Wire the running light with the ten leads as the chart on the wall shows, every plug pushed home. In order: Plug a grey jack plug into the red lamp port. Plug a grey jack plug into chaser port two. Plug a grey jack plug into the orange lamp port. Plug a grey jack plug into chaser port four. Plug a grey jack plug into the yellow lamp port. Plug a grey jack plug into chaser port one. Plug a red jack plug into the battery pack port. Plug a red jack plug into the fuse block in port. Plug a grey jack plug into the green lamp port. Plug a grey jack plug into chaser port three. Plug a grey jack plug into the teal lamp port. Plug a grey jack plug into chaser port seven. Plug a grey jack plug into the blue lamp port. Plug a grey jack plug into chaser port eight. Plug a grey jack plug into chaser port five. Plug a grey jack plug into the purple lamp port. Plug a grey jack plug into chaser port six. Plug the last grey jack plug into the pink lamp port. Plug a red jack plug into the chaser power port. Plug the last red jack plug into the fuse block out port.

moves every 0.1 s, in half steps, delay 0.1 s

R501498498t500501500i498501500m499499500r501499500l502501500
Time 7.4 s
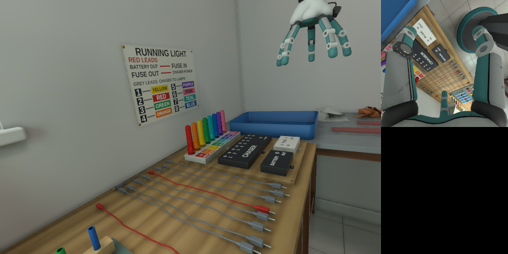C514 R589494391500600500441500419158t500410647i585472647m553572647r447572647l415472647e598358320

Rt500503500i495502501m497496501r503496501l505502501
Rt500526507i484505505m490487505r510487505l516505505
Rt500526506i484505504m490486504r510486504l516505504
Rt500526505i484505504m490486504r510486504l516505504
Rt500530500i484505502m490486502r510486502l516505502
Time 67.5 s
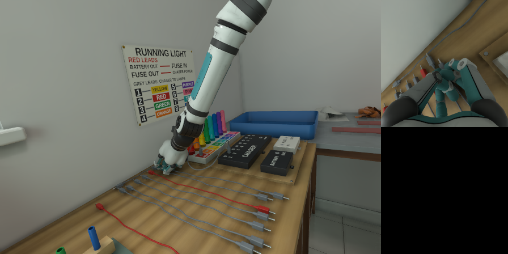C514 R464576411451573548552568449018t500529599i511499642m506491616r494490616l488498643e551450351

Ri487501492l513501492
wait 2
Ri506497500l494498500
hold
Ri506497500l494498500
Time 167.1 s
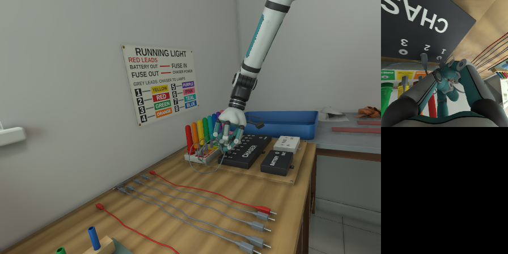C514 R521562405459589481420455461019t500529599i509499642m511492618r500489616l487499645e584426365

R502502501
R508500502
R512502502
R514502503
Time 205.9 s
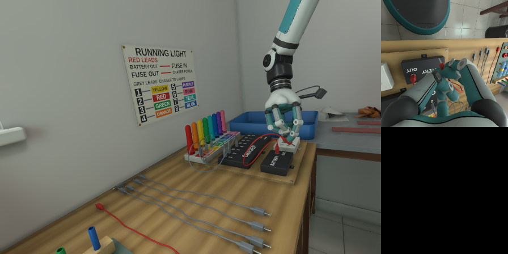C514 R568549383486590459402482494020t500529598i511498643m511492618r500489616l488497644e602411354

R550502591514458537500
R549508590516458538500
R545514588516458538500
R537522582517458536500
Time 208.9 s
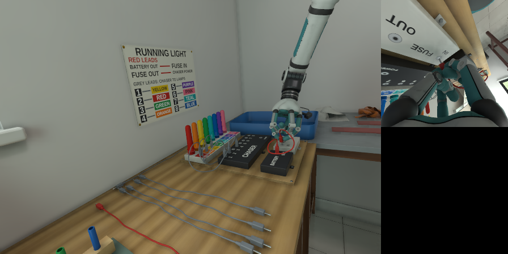C514 R578562413462585463442447438020t500529598i511498643m511492618r500489616l488497644e611427377

R500504500498500504500
R507502504495500504500
R511500506493500508500
R512502507493500510500
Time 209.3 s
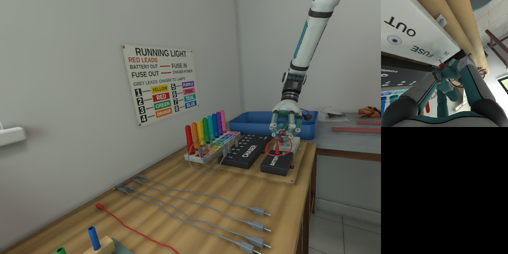C514 R579563414460583461443444440020t500529598i511498643m511492618r500489616l488497644e612428378

R511504506493500508500
R507502504494500506500
R504502500
hold
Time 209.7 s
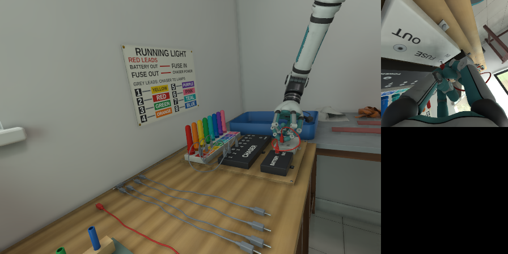C514 R580563415455579457446438442020t500529598i511499643m511492618r500489616l488498644e615432382

hold
hold
hold
Ri491500498l508501499
Ri486502491l513503491
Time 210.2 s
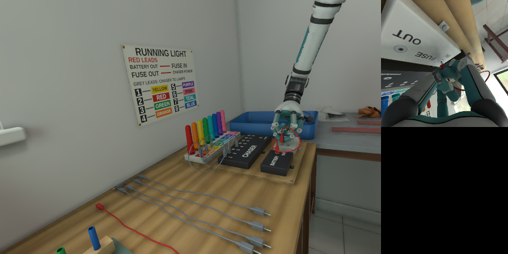C514 R580563415455579457446438442020t500529598i511499643m511492618r500489616l488498644e615432382

Rl514502491
Rl514501490
Ri488500492l514500491
R501498498
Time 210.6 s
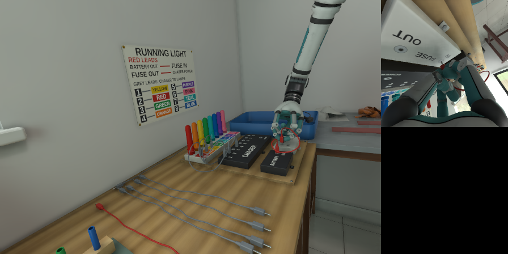C514 R580564415456579457446438442019t500529598i510500642m511492618r500489616l488499644e615432382

hold
hold
hold
R501502498
R501506498
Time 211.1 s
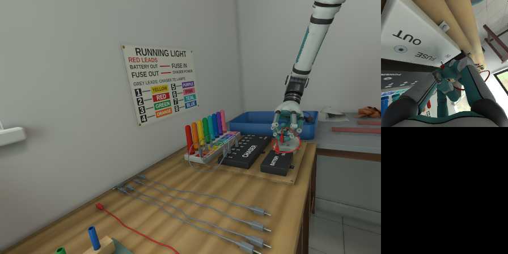C514 R580564415456579457446438442020t500529598i511500642m511492618r500489616l488499643e615432382

R501508498
R501510498
R501510498
R501508498
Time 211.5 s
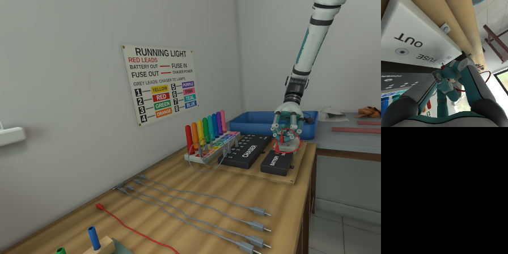C514 R581565416456579457446438442019t500529598i511501642m511492618r500489616l489501643e615433383

hold
R500504496
hold
hold
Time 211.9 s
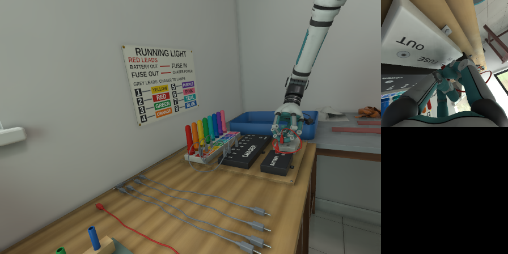C514 R581566416455579457446438442020t500529598i511502642m511492618r500489616l489501642e615434383

hold
R502504496
R504504497
R503504495
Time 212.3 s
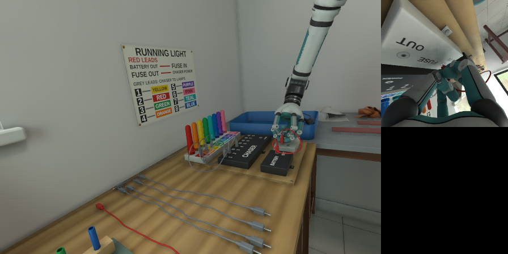C514 R581566416455579457446438442019t500529598i511502642m511492618r500489616l489501642e615434383

hold
R499504493
R497504494
R496506495
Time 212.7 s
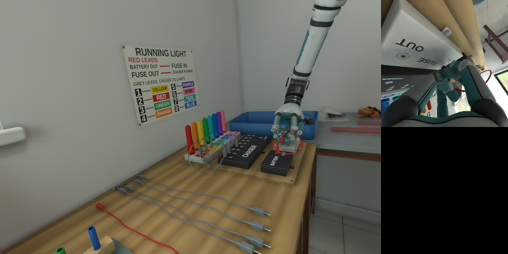C514 R581566416455579457446438442020t500529598i510502641m511492618r500489616l489502642e615434383

R498506499
hold
R500504496
R501504494
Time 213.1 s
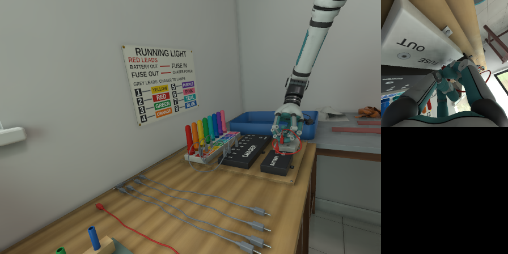C514 R581566416455579457446438442020t500529598i511502641m511492618r500489616l489502642e615434383

hold
hold
Ri505498500l495498500
Ri506497500l494497500
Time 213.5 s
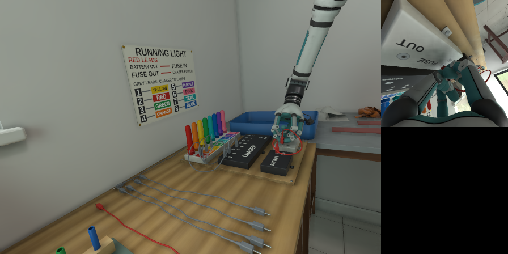C514 R581566416455579457446438442020t500529598i511502641m511492618r500489616l489502642e615434383

Ri506497500l494497500
Ri506497500l494497500
Ri508496502l493496501
Ri505496504l496496503
